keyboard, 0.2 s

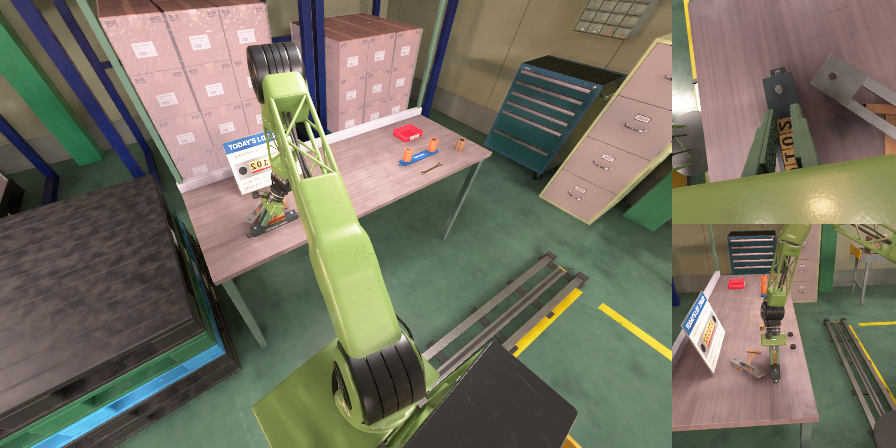R -326 848 786, -50 81 -31, -53 0 85, 18. Base. Camera 886, 0 73 68, 100 0 0

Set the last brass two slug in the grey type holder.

> z11
